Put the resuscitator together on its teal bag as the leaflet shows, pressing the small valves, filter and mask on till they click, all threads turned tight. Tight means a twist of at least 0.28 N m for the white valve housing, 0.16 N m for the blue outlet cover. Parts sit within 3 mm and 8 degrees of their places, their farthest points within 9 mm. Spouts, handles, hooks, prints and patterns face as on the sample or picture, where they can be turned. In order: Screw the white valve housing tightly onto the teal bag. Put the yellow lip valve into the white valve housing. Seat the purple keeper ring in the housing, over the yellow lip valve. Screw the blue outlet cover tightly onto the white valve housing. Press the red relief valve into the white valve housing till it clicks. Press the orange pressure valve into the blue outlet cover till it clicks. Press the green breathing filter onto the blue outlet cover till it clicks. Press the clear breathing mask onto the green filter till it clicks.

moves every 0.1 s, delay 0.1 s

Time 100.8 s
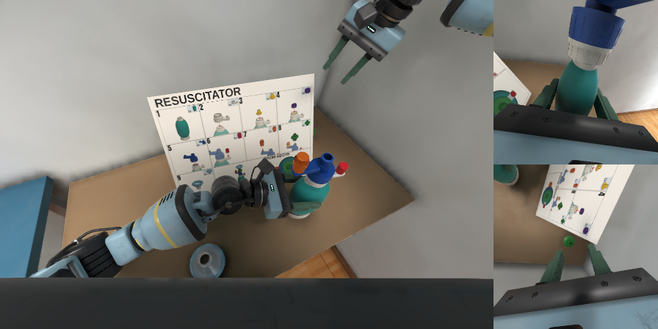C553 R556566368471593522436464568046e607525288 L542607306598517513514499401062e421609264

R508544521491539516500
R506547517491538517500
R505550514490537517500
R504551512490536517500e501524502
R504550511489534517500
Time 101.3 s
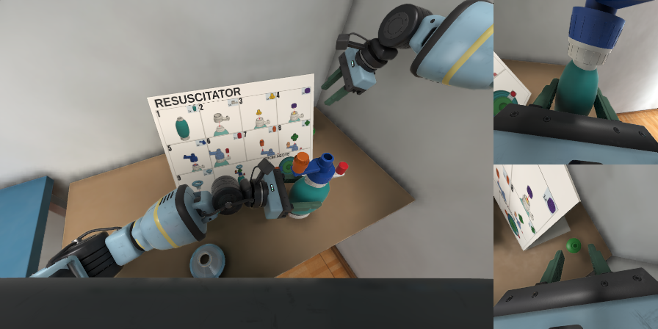C553 R560589378462588529501470595046e607538289 L542608306598518514514499401062e421609264

R504546510489531516500
R503538508491525513500
R502529507493519511500
R502520505495513508500
R501513502497508504500
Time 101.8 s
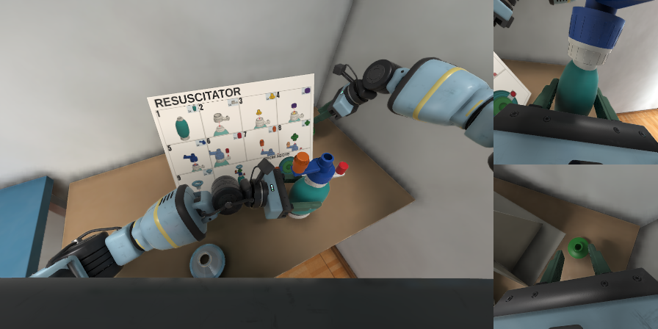C553 R561611383455583534555495583046e605550290 L542607305598517513514499401062e421609264

R500505501
R500502500
R500500501500500500500
hold
hold
R499503501
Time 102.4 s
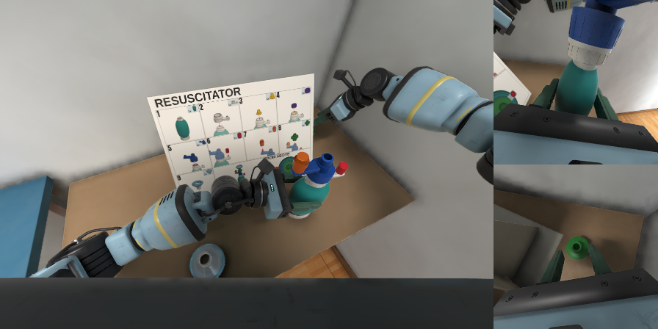C553 R562615383455582535561500579046e604553291 L542607305598517513514499401062e421609264

R498507502
R495514503
R494519505
R493520505
R494518505
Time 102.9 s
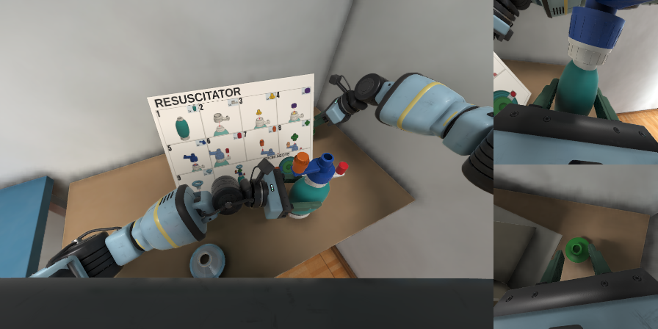C553 R560620384454582535561500579046e600556292 L542607306598517514514499401062e421609264

R496514504
R497509503
hold
R499501501
R500500501500500500468
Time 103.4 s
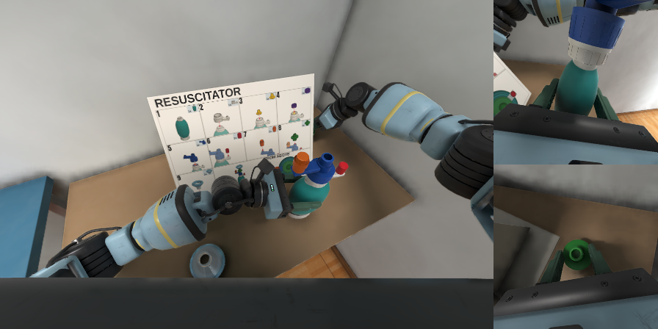C553 R558627386455582535561500579046e595561293 L542607305598517513514499401062e421609264

hold
hold
hold
hold
hold
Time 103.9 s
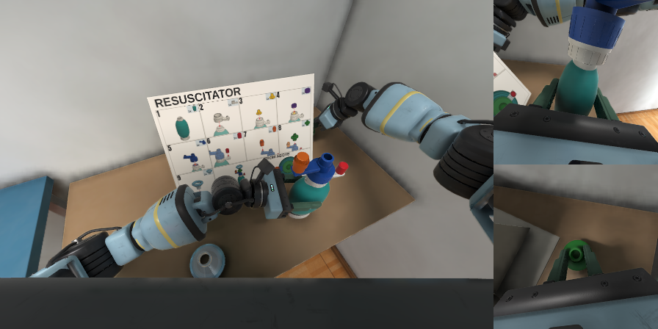C553 R558627386455582535561500579029e594561294 L542607305598517513514499401062e421609264

hold
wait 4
R500500500500500500510
R500500500500500500505
R500499500
R500498501500500500479
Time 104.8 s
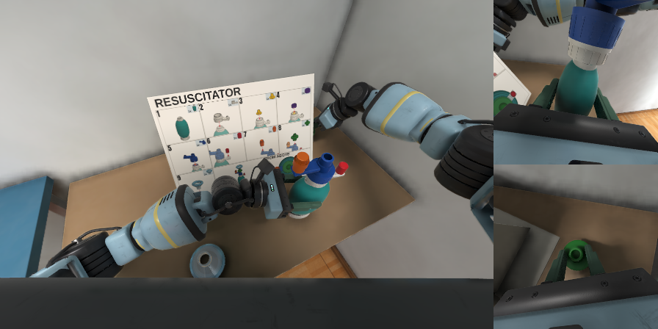C553 R558627386455582535561500579034e595560293 L542607305598517513514499401062e421609264

hold
hold
R500501500
hold
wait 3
R500493500
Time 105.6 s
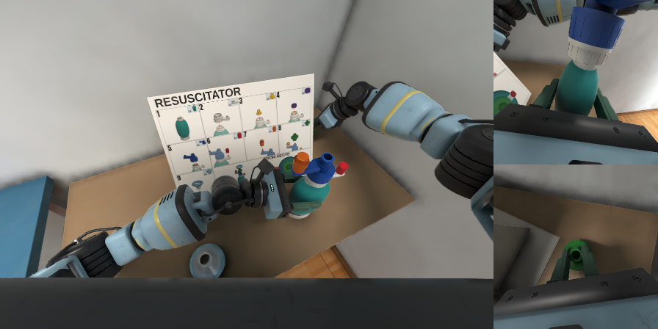C553 R558626386455582535561500579022e595560293 L542607306598517513514499401062e421609264

R501486500
R503478496500499500500e514483497
R507473490500498500500e523479493
R514469480500495500500e534478485
R520470469500493500500e542480478
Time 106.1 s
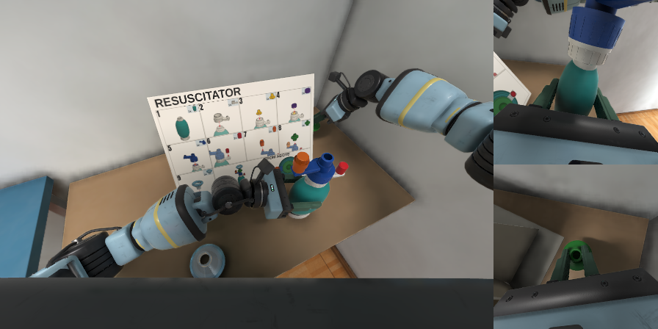C553 R560615383454582535559499581022e601554292 L542607305598517513514499401062e421609264

R524470462500492501500e544480473
R524469459499491501500e541482468
R521468458499490500500
R516468457500490500500
R510467455500490500500
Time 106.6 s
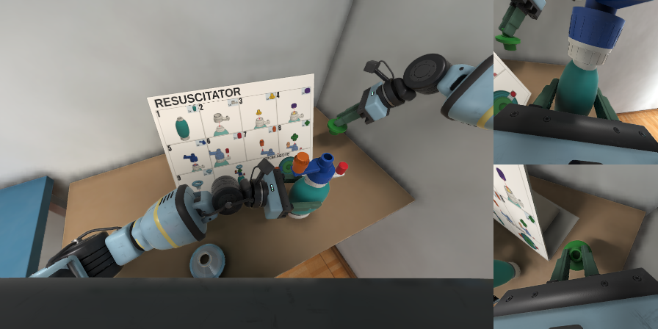C553 R573596360449582527545499590022e627542273 L542607305598517513514499401062e421609264

R505466455499490500500
R500465455499490500500
R496466455499490500500
R491465456499490500500e514488476
R487466457499490501500
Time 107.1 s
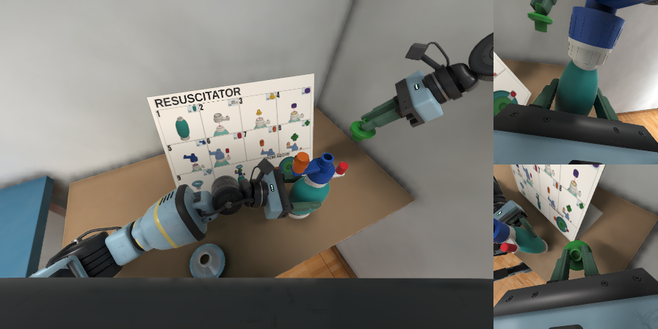C553 R573580338446582518530499595022e636538260 L542607306598517513514499401062e421609264

R481467458500490500500
R476467460500490500500
R472469462499490500500
R469471464499491500500
R470474469500492500500
